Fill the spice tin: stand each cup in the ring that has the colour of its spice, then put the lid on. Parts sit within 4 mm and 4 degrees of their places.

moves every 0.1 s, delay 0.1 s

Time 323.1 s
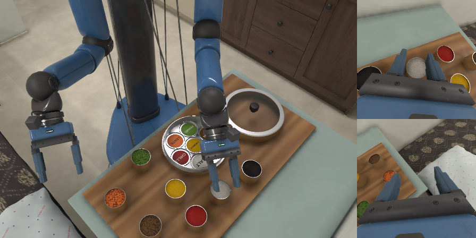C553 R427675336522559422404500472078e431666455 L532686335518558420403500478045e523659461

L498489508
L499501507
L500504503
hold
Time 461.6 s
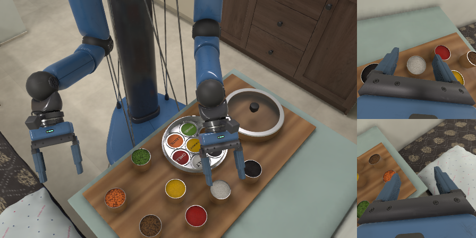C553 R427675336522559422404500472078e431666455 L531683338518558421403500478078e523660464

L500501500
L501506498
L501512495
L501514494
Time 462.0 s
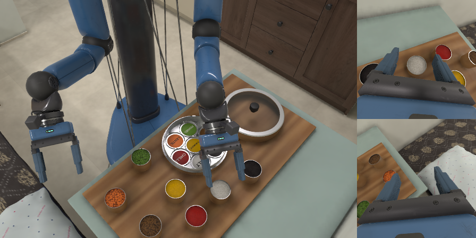C553 R427675336522559422404500472078e431666455 L531685337518558421403500478078e523660463

L501512494
L501509496
L501506498500500500467
L500503499
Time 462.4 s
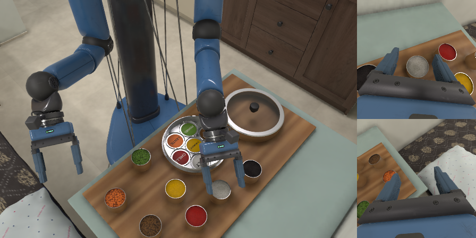C553 R427675336522559422404500472078e431666455 L532690335518558421403500478078e523659462

L500502499
hold
hold
hold
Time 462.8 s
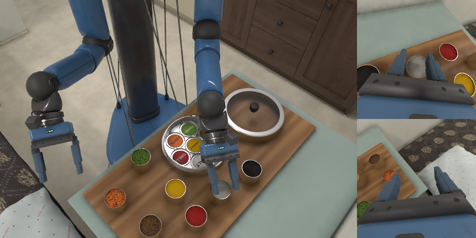C553 R427675336522559422404500472078e431666455 L532691334518558421403500478045e523659461

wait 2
L500492501
L500484502500500500533
L499479504
L498478507
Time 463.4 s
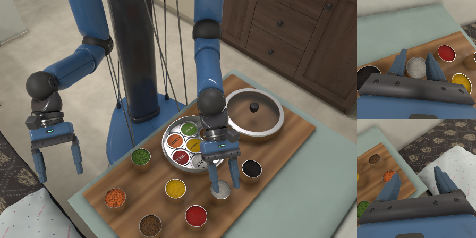C553 R427675336522559422404500472078e431666455 L532687335518558421403500478045e523659461

L498489508
L499501506
L500504503
hold
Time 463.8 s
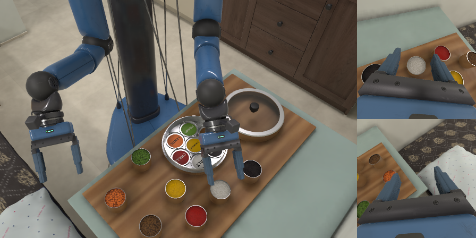C553 R427675336522559422404500472078e431666455 L531683338518558421403500478077e523660463

hold
hold
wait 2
L500506497
L501513494
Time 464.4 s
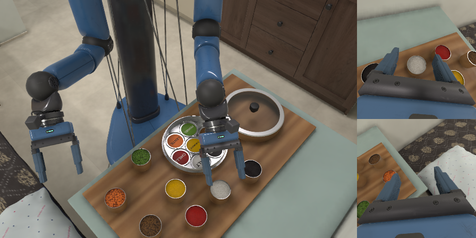C553 R427675336522559422404500472078e431666455 L531683338518558421403500478078e523660464

L502514494
L501512494
L500509496
L500506498500500500467
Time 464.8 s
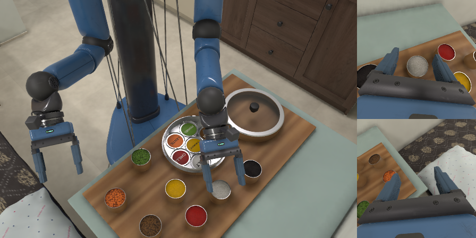C553 R427675336522559422404500472078e431666455 L532689335518558421403500478078e523659462

L501503499
L501502499
hold
hold
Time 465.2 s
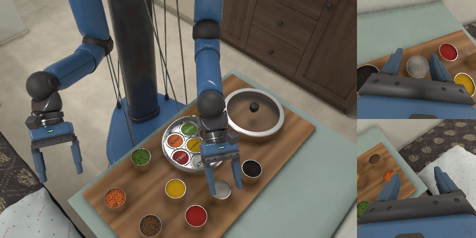C553 R427675336522559422404500472078e431666455 L532691334518558421403500478055e523659461

hold
hold
hold
L499492500
L499484501500500500533
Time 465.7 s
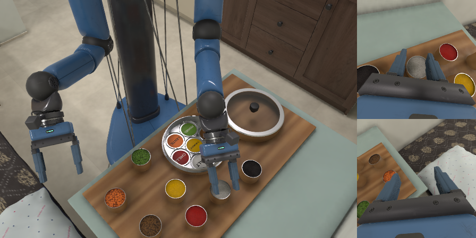C553 R427675336522559422404500472078e431666455 L532690334518558421403500478045e523659461

L499478504
L499478508
L499489508
L499502507
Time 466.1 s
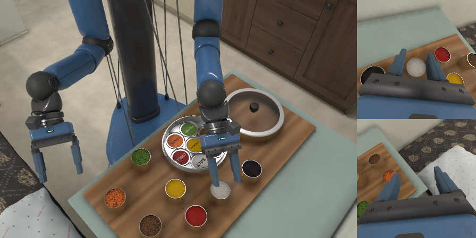C553 R427675336522559422404500472078e431666455 L531682337518558421403500478054e523659462

hold
hold
L500500500
hold
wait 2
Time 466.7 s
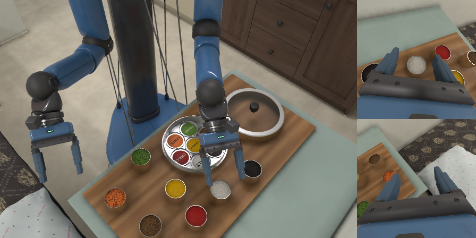C553 R427675336522559422404500472078e431666455 L531683338518558421403500478078e523660464

L501507497
L501513494
L501514494
L501512494
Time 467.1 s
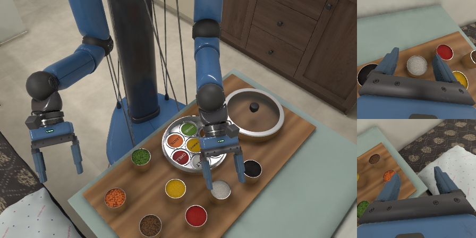C553 R427675336522559422404500472078e431666455 L531687336518558421403500478078e523659463

L501509496
L500506498499500500467
L500503499
L500502499
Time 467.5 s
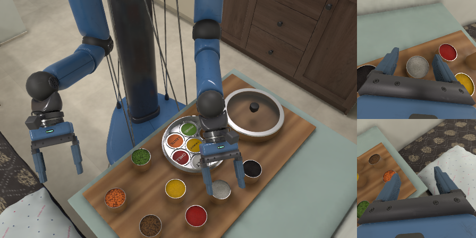C553 R427675336522559422404500472078e431666455 L532690335518557420403500478078e523659461

hold
hold
hold
hold
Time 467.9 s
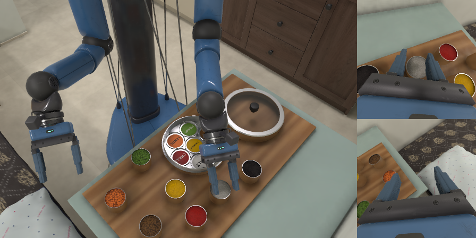C553 R427675336522559422404500472078e431666455 L532691334518557420403500478045e523659461

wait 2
L500492501
L500484501500500500533
L499479504
L498478507
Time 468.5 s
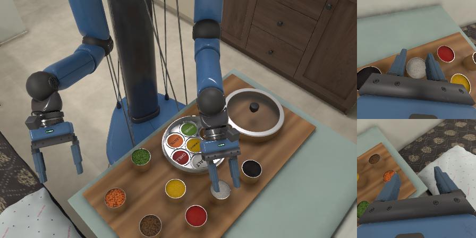C553 R427675336522559422404500472078e431666455 L532686335518557420403500478045e523659461

L498489508
L499501506
L500504504
hold
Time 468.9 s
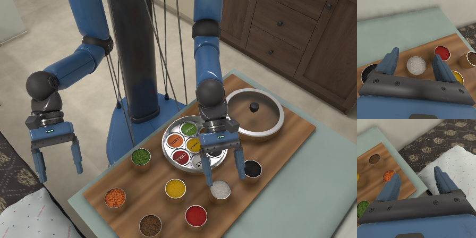C553 R427675336522559422404500472078e431666455 L531683338518557420403500478078e523660464

hold
hold
L500500500
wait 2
L501506497
L501513494
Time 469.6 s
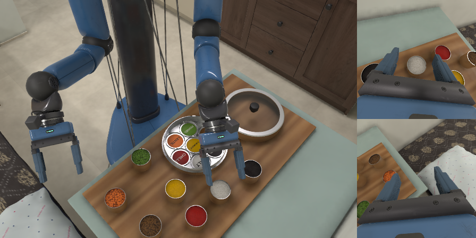C553 R427675336522559422404500472078e431666455 L531683338518557420403500478078e523660464

L501514494
L501512495
L501509496
L500506497500500500467
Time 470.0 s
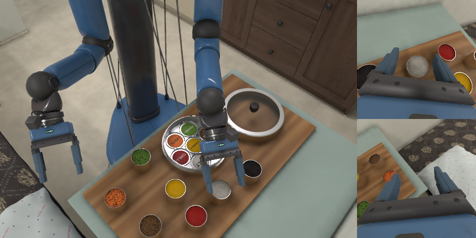C553 R427675336522559422404500472078e431666455 L532689335518557420403500478078e523659462

L500503498
L500502499
hold
hold
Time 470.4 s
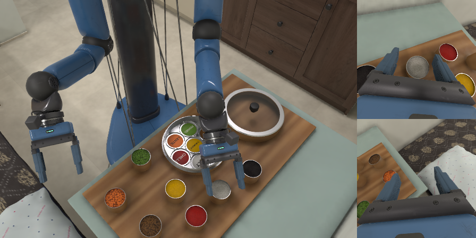C553 R427675336522559422404500472078e431666455 L532691334518557420403500478074e523659461

hold
hold
hold
hold
L500492500
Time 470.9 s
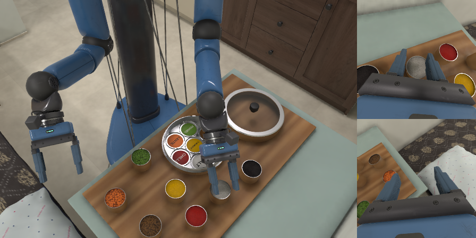C553 R427675336522559422404500472078e431666455 L532691334518557420403500478045e523659461

L500484501500500500533
L499478505
L498478508
L498489508
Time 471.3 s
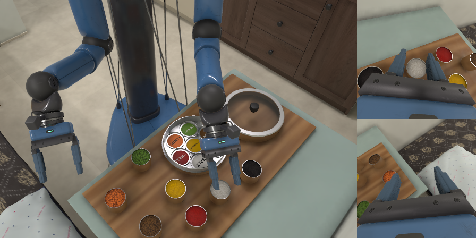C553 R427675336522559422404500472078e431666455 L532684336518557420403500478054e523659462

L499501506
L500504503
L500502501
hold
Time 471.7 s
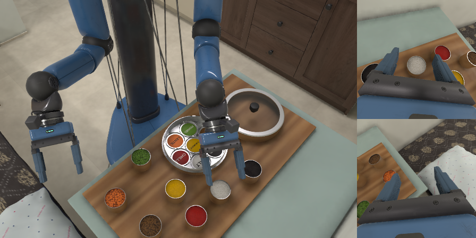C553 R427675336522559422404500472078e431666455 L531683338518557420403500478078e523660464

hold
L501506497
L501512495
L501514494
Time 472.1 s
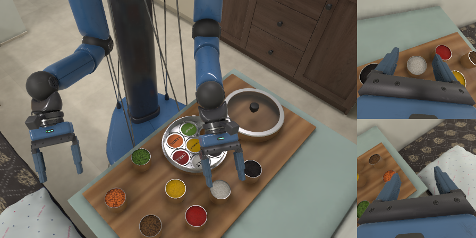C553 R427675336522559422404500472078e431666455 L531685337518558420403500478078e523660464

L501513494
L501509495
L501505497500500500467
L501503499
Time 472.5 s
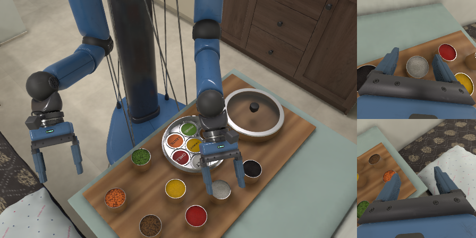C553 R427675336522559422404500472078e431666455 L532690335518557420403500478078e523659462

L500502500
hold
hold
hold
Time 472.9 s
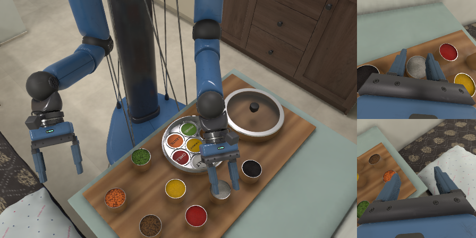C553 R427675336522559422404500472078e431666455 L532691334519558420403500478045e523659461

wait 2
L500492500
L500484501500500500533
L499478504
L498478507
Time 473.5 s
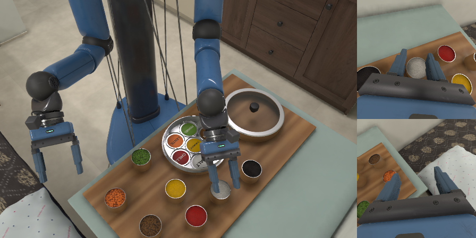C553 R427675336522559422404500472078e431666455 L532687335519557420403500478045e523659461

L498489508
L499502507
hold
hold
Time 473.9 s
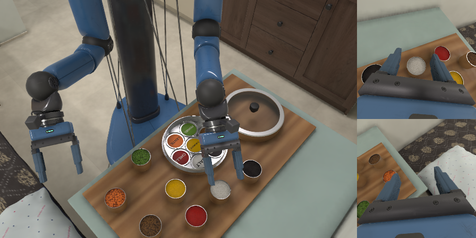C553 R427675336522559422404500472078e431666455 L531683338518558420403500478075e523660464

hold
hold
hold
L501506498
L501513495
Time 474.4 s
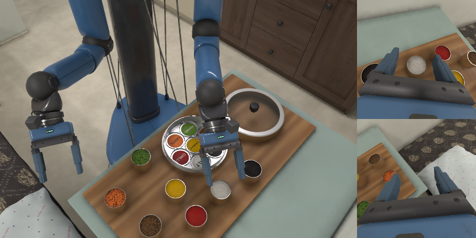C553 R427675336522559422404500472078e431666455 L531683338518557420403500478078e523660464

L501514494
L501512494
L501509496
L500506498500500500467
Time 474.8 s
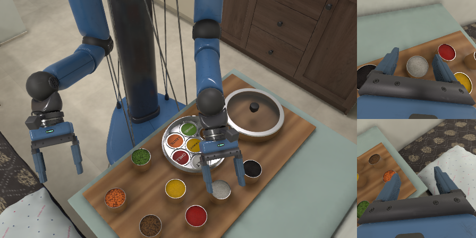C553 R427675336522559422404500472078e431666455 L532689335519558420403500478078e523659462

L500503499
L500502499
hold
hold
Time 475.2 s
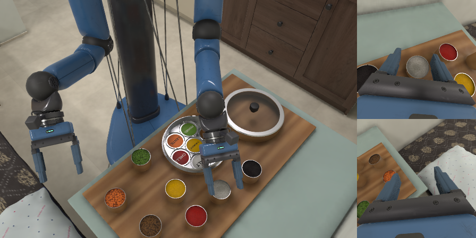C553 R427675336522559422404500472078e431666455 L532691334519558420403500478061e523659461

hold
hold
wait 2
L500492500
L500484501500501500533
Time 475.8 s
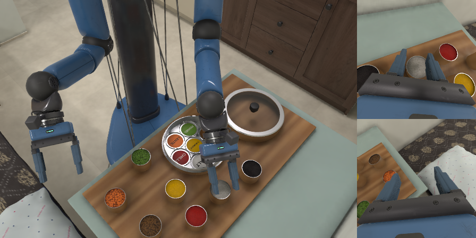C553 R427675336522559422404500472078e431666455 L532690335519558420403500478045e523659461

L499479504
L499479508
L498489508
L498501506
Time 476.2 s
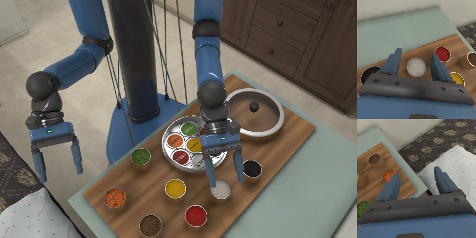C553 R427675336522559422404500472078e431666455 L531682337518558420402500478073e523659462

L499504503
hold
hold
L501506498
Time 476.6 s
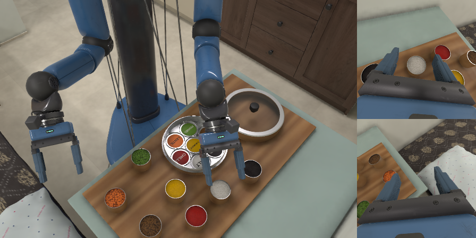C553 R427675336522559422404500472078e431666455 L531683338518558420402500478078e523660464

L502512495
L502514493
L501513494
L501509496
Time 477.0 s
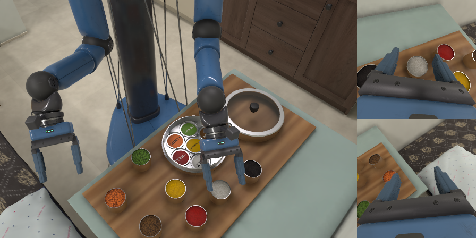C553 R427675336522559422404500472078e431666455 L532688336518558420402500478078e523659462

L500506497500500500467
L500503499
L500502500
hold
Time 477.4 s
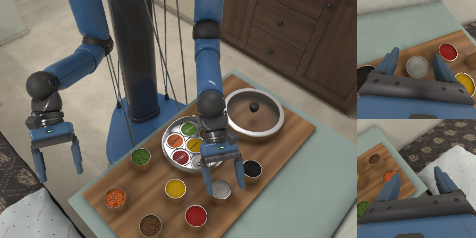C553 R427675336522559422404500472078e431666455 L532691335518558420402500478078e523659461

hold
hold
hold
hold
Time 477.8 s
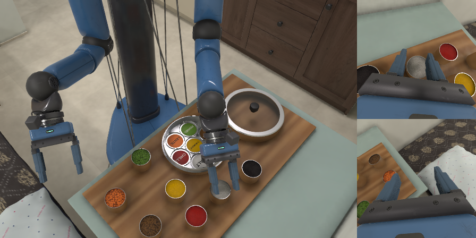C553 R427675336522559422404500472078e431666455 L532691334518558420402500478045e523659461

hold
L500492500
L500484501500500500533
L499479504
L498478507
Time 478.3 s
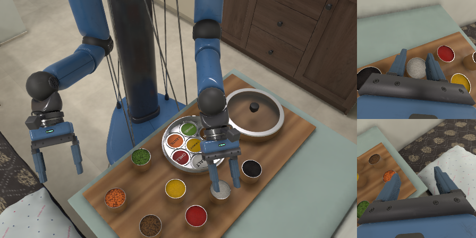C553 R427675336522559422404500472078e431666455 L532687335518558420402500478045e523659461

L498489508
L499501507
L500504503
hold
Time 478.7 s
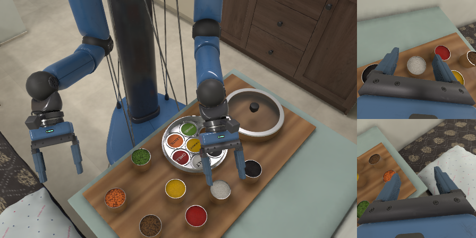C553 R427675336522559422404500472078e431666455 L531683338518558420402500478078e523660464

L500501500
hold
L500501500
L500506498
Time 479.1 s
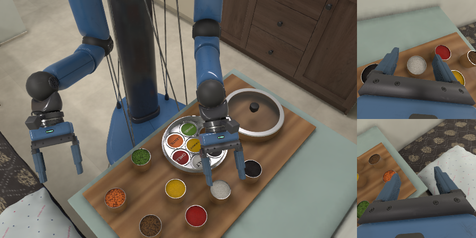C553 R427675336522559422404500472078e431666455 L531683338518558420402500478078e523660464

L501511495
L501513494
L501513494
L501509496
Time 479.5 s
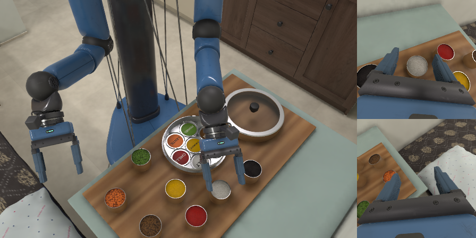C553 R427675336522559422404500472078e431666455 L531688336518558420402500478078e523659463

L500505498500500500467
L500503499
L500502499
hold
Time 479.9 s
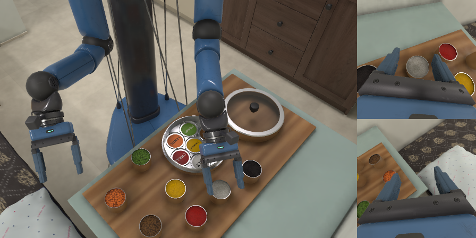C553 R427675336522559422404500472078e431666455 L532691335518558420402501478067e523659461

L500500500
hold
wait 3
L500492500
L500484501500500500533
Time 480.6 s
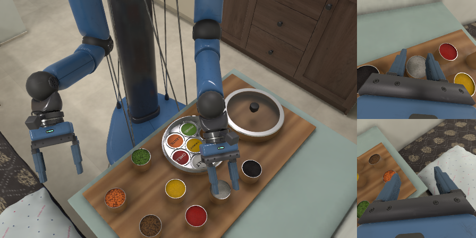C553 R427675336522559422404500472078e431666455 L532691334518558420402500478045e523659461

L499479504
L499478507
L499489508
L499501507
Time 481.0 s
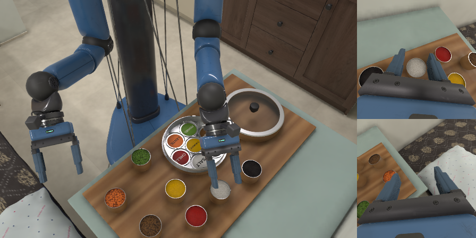C553 R427675336522559422404500472078e431666455 L531682336518558420402500478059e523659462

L499504503
hold
hold
hold
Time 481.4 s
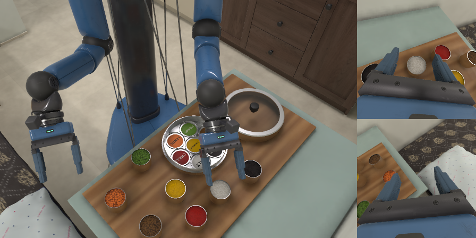C553 R427675336522559422404500472078e431666455 L531683338518558420402500478078e523660464

L501506498
L501513495
L501514494
L501512495
